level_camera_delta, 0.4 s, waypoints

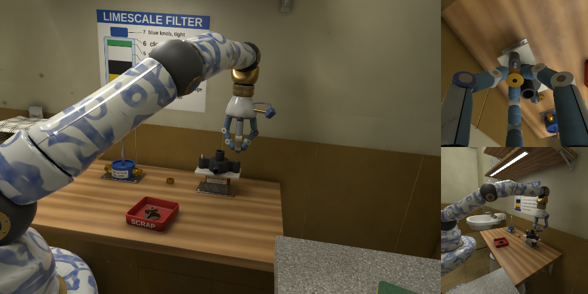R 70 269 817, 0 100 -2, -92 0 -40, 19, tips 0 -17 145, 16 8 145, -15 8 145. Base. Camera 414, 2 32 95, 100 -7 0

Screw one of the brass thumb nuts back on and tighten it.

R501508499500500500486t500515492i481488489m519489489 B500500500
